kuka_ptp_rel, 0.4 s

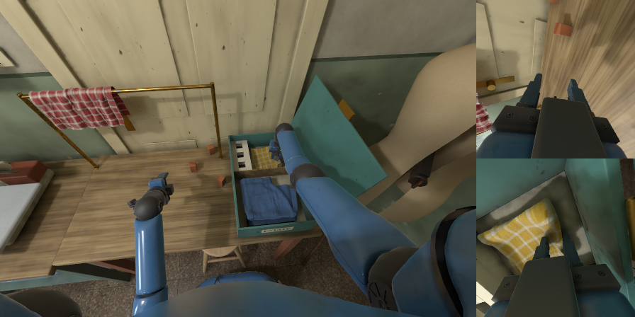R joints 5 47 32 -1 -70 9, 704 -275 34, 15 -3 -99, -24 -97 0, 30. L joints 5 -12 124 0 -60 -90, 524 252 157, 78 6 -62, -62 -5 -78, 54. Torso joints 711. Base. Head -6 53. Camera 105 -7 829, 60 -6 -79, -10 -100 0

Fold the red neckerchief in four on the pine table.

R: PTP_REL {A1 0.54, A2 -1.00, A3 4.30, A4 0.11, A5 -3.29, A6 -0.63}
